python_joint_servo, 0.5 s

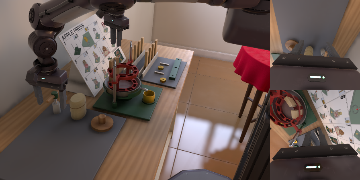R joints 99 16 -125 67 -62 20 72, 590 -141 208, 0 0 -100, 95 -31 0, 24. L joints 90 30 -124 57 -60 18 42, 602 301 154, 0 0 -100, 99 17 0, 74. Torso joints 826. Base. Camera 99 827 663, 31 -78 -55, -92 -40 5
right.servo_j([1.721, 0.280, -2.184, 1.174, -1.081, 0.344, 1.248])
right.gripper.move(0.024)
left.servo_j([1.571, 0.515, -2.170, 0.989, -1.045, 0.311, 0.728])
left.gripper.move(0.074)
torso.move(0.826)
base.move(0.000, 0.000, 0.000)

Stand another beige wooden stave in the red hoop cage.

right.servo_j([1.663, 0.513, -2.186, 1.167, -1.062, 0.289, 0.731])
left.servo_j([1.575, 0.518, -2.170, 0.995, -1.047, 0.310, 0.729])
torso.move(0.824)
